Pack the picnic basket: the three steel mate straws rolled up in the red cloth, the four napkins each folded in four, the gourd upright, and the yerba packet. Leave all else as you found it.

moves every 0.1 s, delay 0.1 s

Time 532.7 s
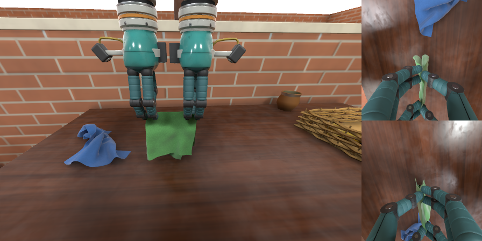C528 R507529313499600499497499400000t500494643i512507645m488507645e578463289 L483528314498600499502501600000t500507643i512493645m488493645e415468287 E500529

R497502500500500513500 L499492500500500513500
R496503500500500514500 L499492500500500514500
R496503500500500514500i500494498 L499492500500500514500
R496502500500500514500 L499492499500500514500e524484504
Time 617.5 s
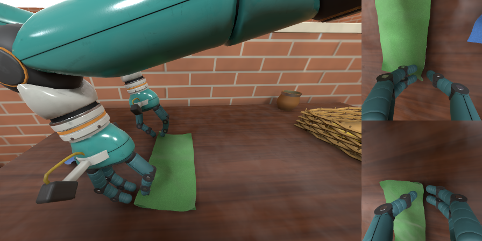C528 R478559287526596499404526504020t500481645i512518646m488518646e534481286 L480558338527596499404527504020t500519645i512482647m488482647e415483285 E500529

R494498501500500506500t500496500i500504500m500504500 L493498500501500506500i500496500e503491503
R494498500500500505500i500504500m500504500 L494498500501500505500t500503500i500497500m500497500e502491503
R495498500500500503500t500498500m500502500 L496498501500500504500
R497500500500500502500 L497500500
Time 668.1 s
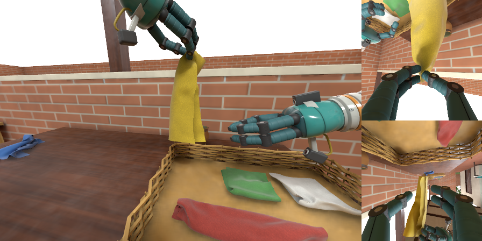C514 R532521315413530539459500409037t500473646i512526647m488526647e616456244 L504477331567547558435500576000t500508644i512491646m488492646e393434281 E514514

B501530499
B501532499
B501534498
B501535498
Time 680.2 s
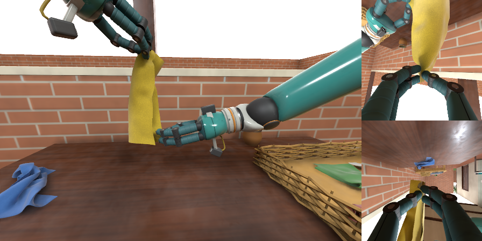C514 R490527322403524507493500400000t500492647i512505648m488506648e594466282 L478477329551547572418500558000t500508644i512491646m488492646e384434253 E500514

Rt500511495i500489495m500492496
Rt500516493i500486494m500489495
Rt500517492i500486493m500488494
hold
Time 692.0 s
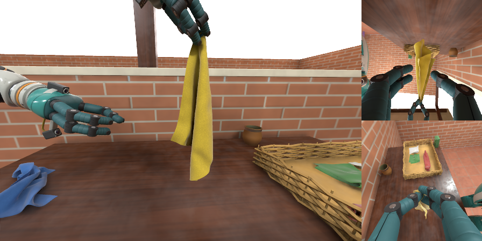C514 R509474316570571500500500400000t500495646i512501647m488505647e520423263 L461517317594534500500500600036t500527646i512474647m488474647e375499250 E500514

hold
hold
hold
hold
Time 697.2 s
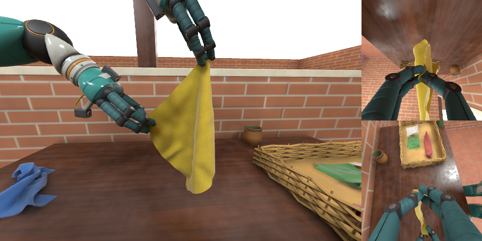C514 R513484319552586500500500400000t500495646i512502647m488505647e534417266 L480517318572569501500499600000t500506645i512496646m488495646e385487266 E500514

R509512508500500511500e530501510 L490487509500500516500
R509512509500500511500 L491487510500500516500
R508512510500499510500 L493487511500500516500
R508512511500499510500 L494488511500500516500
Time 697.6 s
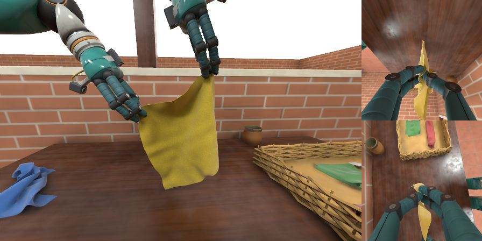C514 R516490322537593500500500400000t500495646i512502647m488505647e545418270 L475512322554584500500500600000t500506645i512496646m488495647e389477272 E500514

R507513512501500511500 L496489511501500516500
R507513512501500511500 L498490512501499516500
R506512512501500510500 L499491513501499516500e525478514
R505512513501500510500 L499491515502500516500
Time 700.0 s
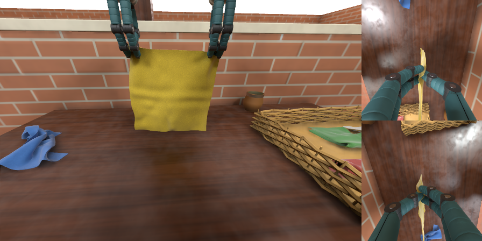C528 R521498337501600503501503400000t500496646i512502647m488504647e566420278 L471498337500600504499496600000t500506645i512496646m488495647e416453286 E500529

hold
hold
hold
hold
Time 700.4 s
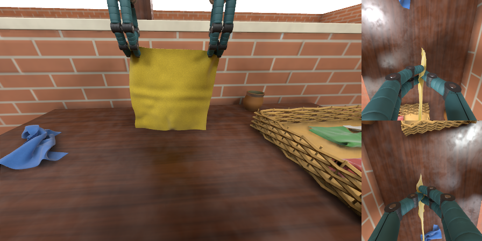C528 R521498337501600503501503400000t500496646i512502647m488504647e566420278 L471498337500600504499496600000t500506645i512496646m488495647e416453286 E500529

hold
hold
hold
hold
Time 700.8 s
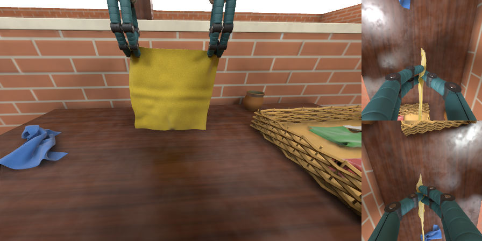C528 R521498337501600503501503400000t500496646i512502647m488504647e566420278 L471498337500600504499496600000t500506645i512496646m488495647e416453286 E500529

hold
R500504503 L500504503
R500510507 L500509507
R500516509501500500500 L500516509501501500500
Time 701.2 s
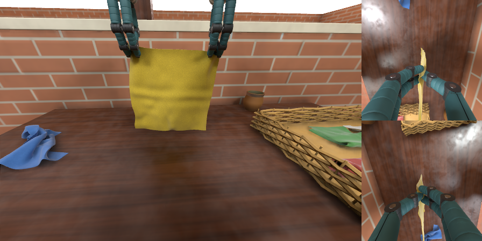C528 R521498337501600503501503400000t500496646i512502647m488504647e566421278 L471498337500600504499496600000t500506645i512496646m488495647e416453286 E500529

R499520509 L500521509
R499522505501501501500 L500523505
R500523500502500501500 L501522500501500500500
R500521493 L501521493
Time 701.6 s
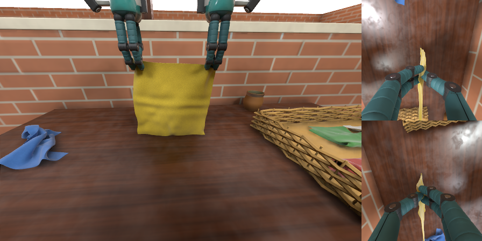C528 R521507341500600504500504400000t500496646i512502647m488504647e565426281 L471507340500600505500495600000t500506645i512496646m488495647e417457287 E500529

R500518486501500500500 L500518486501500500500
R500516483 L499517483501500500500e487505495
R500516482501500500500 L499516482501500500500
R500516482502500500500 L500516481501500500500
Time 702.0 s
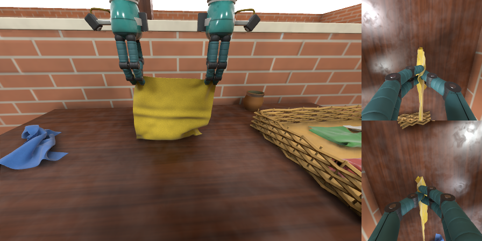C528 R521515336500600506501506400000t500496646i512502647m488504647e566426281 L471515335500600507500493600000t500506645i512496646m488495647e413461286 E500529

R500517482 L500517482502500500500
R500516481502500500500e498492496 L500516482
R500515481 L500515481501500500500
R500515481501500500500e501497498 L500516481501500500500
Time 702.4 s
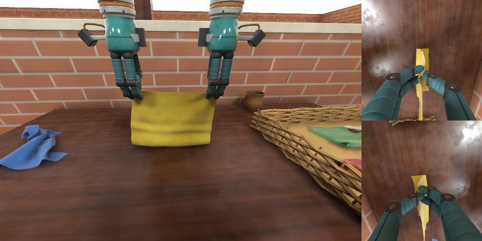C528 R521523327500600509500509400000t500496646i512502647m488504647e567423279 L471522327500600509500491600000t500506645i512496646m488495647e407465284 E500529

R500515482502500500500e504501500 L500516482502500500500
R500516482502500500500e502501500 L500516482502500500500
R500517482502500500500e501502501 L500516482
R500516481e502503502 L500515482502500500500
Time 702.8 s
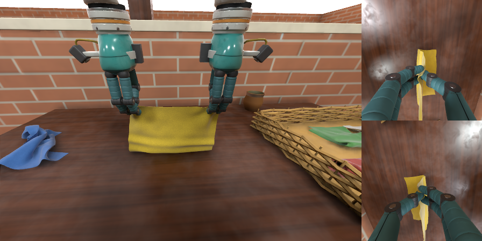C528 R521529319500599512500512401000t500496646i512502647m488504647e567422279 L471530319500599512500488599000t500506645i512496646m488495647e403468282 E500529

R501517481501500500500e503505503 L499517481502500500500
R501516482502500500500e502506503 L500516481502500500500
R500515482503500500500e502506503 L500515482502500500500
R500516481502500500500e502509505 L500516482502500500500
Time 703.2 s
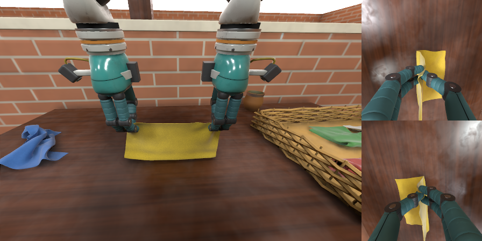C528 R521536311500599515500515401000t500496646i512502647m488504647e568424280 L471536311500599515500485599000t500506645i512496646m488495647e401471280 E500529

R500516481502500500500e503511505 L500516481502500500500
R500516482503500500500e503513506 L500515481502500500500
R500515482503500500500e498510505 L500515482503500500500
R501518481502500500500e494510506 L500518481502500500500
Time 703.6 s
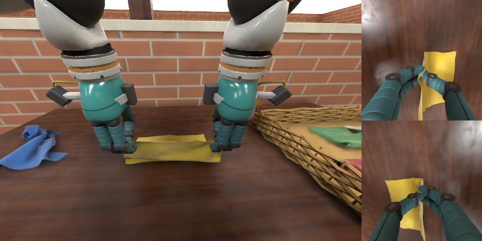C528 R521543303500598519501519402000t500496646i512502647m488504647e569429282 L472543303500598519500481598000t500506645i512496646m488495647e399475279 E500529

R500515482503500500500 L500515482503500500500
R500516481503501500500 L500516481503500500500
R500516482 L500516482
R501517482502500500500 L500516482502500500500
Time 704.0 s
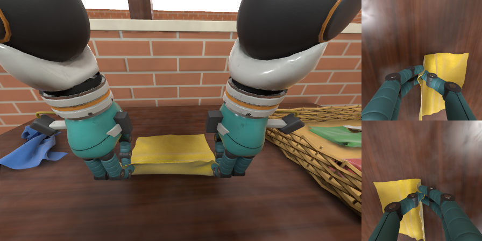C528 R521550295500597523500523403000t500496646i512502647m488504647e567433285 L472550294500597523500477597000t500506645i512496646m488495647e398481278 E500529

R501516483 L499516483502500500500
R500513486501500500500e495514505 L500513486
R500509490501500500500e494510503 L500509490501500500500
R501505495501500500500 L500504495
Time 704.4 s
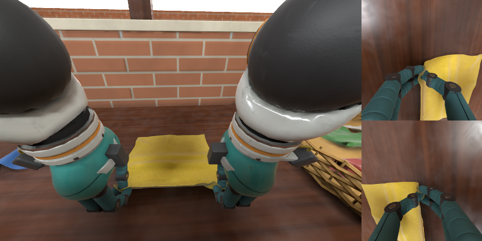C528 R521557287500597525500525403000t500496646i512502647m488504647e565441287 L472557287500597525500475597000t500506645i512496646m488495647e398487277 E500529

L500502498
R500500500
hold
Li500509496
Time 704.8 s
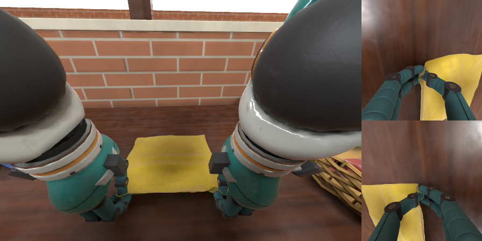C528 R521558286500597526500526403000t500496646i512502647m488504647e565443288 L472558286500597526500474597000t500506645i512496646m488495647e399488276 E500529

Rt500509495i500493496m500493497 L499500500t500492496i500505497m500507496
R501500499499500500500t500502498i500499498m500498499 L499500499499500500500t500499499i500499500m500500499
R502500498498500500500t500490500i500512499m500509500 L498500498498500500500t500509501i500490501m500491500
R502500497497500499500t500496500i500505499m500503500 L498500498497500500500t500506501i500494501m500495500
R502500497497500499500t500489500i500513500m500511500 L498500497t500512501i500488500m500489500
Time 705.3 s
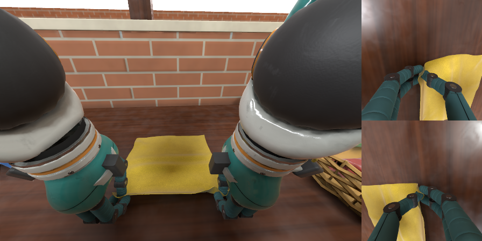C528 R522558286500597525500525403000t500493645i512504646m488506646e565442288 L471558285500597524500476597000t500508645i512493646m488493646e398488276 E500529

R502499498497500500500t500496500i500505500m500505500 L498499497498500500500t500504500i500496500m500496500
R503499498t500490500i500511500m500510500 L497500497497500500500t500508500i500492500m500492500
R503500497498500500500t500496500i500504500m500504500 L497499498497500500500t500503500i500496500m500496500
R503500497497500500500t500492500i500508500m500508500 L497500498497500500500t500506500i500493500m500493500
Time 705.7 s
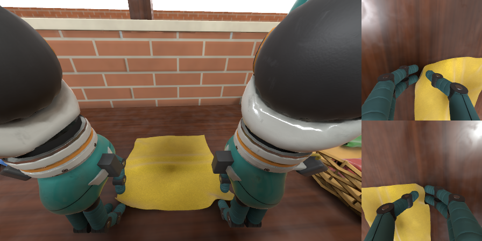C528 R523558284500598521500521402014t500484645i512515646m488515646e566441287 L470558284500598521500479598016t500517646i512484647m488484646e397487276 E500529

R503499498497500500500t500496500i500504500m500504500 L497499498497500500500t500503500i500496500m500496500
R503499498497500500500t500493500i500507500m500507500 L497499497497500500500t500506500i500494500m500494500
R503500498497500500500t500496500i500504500m500504500 L497499498498500500500t500504500i500496500m500497500
R503500498498500500500t500496500i500505500m500505500 L497500499498500500500t500504500i500496500m500496500
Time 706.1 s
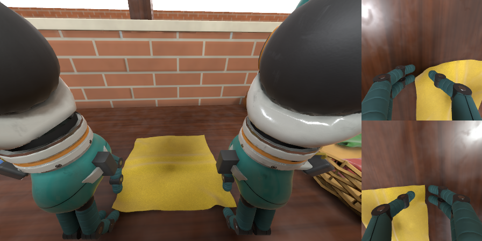C528 R524558283500599516500516401028t500477645i512522646m488521646e567440287 L469558283500599516500484599028t500523646i512478647m488478646e396486275 E500529

R503499499 L498500499
R501499499499500500500 Lt500502500i500498500
R500500500t500499500
hold
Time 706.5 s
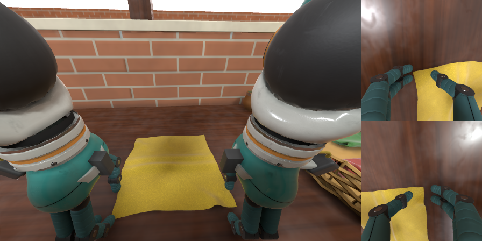C528 R525558282500599514500514401037t500473646i512526646m488526646e568440287 L468558282500599514500486599036t500527646i512474647m488474647e395485274 E500529

hold
R501491501498497500500 L500490501497497500500
R501481504496494500500e513485493 L500481502495494499500
R500476509494490500500e519486491 L500477503494490499500
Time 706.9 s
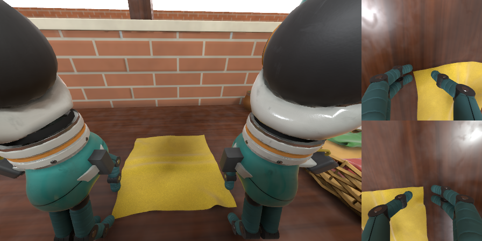C528 R525556283500599513502513401037t500472646i512527646m488526646e569438286 L468556282500599513498487599037t500528646i512473647m488474647e395484275 E500529

R500478513493486499500e519490492 L501478503493486499500
R498484519496483499500 L503484504495483499500
R498492524497481499500 L504492504497481500500
R497496528498480499500 L506496502498481500500
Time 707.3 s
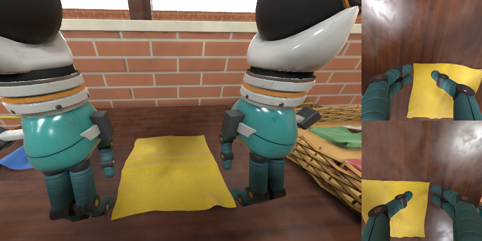C528 R525547288499600505521505402037t500472646i512527646m488526646e576433283 L468547284500600504478496597037t500528646i512473647m488474647e395480275 E500529

R496496531499480500500 L508496502499481499500
R495497533499481500500 L510497502499481499500
R494498534499481499500 L510498502499481499500
R493498532499480499500 L511499502499481499500
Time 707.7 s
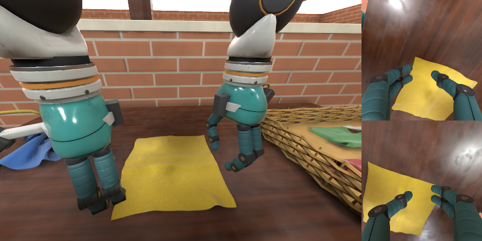C528 R523546302499600501549502413037t500472646i512527646m488526646e577437284 L472546285500600501450499587037t500528646i512473647m488474647e398481277 E500529

R492499530499480499500 L511499502499481500500
R492500527500480499500 L512500501499481500500
R491500524500480500500 L512500502500481499500
R488500522500481500500 L512500501500481499500
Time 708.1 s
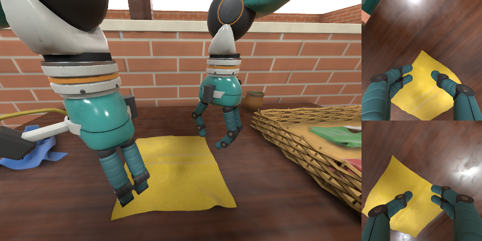C528 R520545315500600500572500431037t500472646i512527646m488526646e574444287 L477545285500600500427500569037t500528646i512473647m488474647e403483280 E500529

R485501521501481500500 L513501501500481500500
R482501521501480500500 L515501502500481500500
R481501520500480499500 L517501502500481499500e515503507
R479501519500481499500 L518502501500481499500
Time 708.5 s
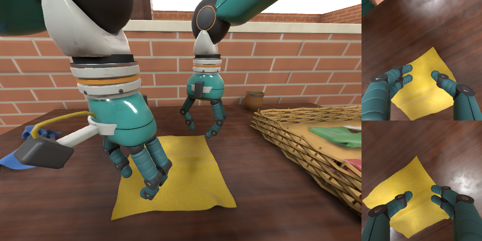C528 R513546325500600500589500455037t500472646i512527646m488526646e568451289 L483546286501600500410501545037t500528646i512473647m488474647e408486282 E500529

R477503518500481500500 L518502500500481500500
R475502517501481500500 L519502501500481500500
R475503516501481500500 L519503501500481499500
R479503512501484500500 L516503501500485499500
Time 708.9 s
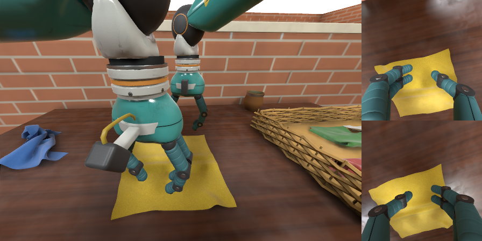C528 R503546333501600499599499483037t500472646i512527646m488526646e557458291 L491546286501600500401501517037t500528646i512473647m488474647e416488285 E500529

R485502508500489500500 L512502501500490500500
R491501504 L507501500501494500500
hold
R500500501501500500500
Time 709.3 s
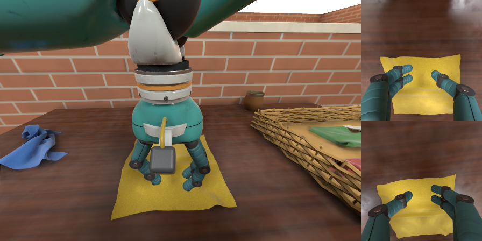C528 R496547336501600499600499500037t500472646i512527646m488526646e549463291 L497547287501600500400501499037t500528646i512473647m488474647e421490286 E500529

hold
hold
hold
R499504500500499500500 L500504500
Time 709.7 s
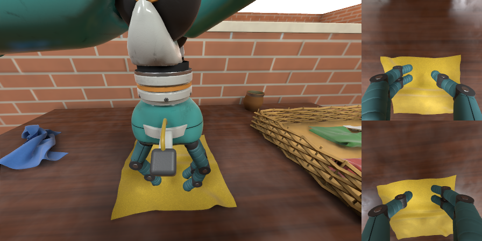C528 R496547337501600500600499500037t500472646i512527646m488526646e549463291 L496547287502600501400502499037t500528646i512473647m488474647e421490285 E500529

R498509499500498500500 L501509500499498500500
R496514499500497500500 L502514500499497500500
R494517499500496500500 L502517501500497500500
R494519499500496500500 L502519500500496500500
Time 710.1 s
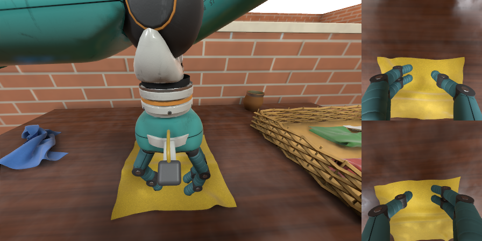C528 R495552336501600500600499504037t500472646i512527646m488526646e547465291 L497552287501600500400501496037t500528646i512473647m488474647e421492285 E500529

R494518499500496500500 L502518500500496500500
R496515499500497500500 L502514500500497500500
R497511499500498500500 L502510500500498500500
R498505500 L501506500
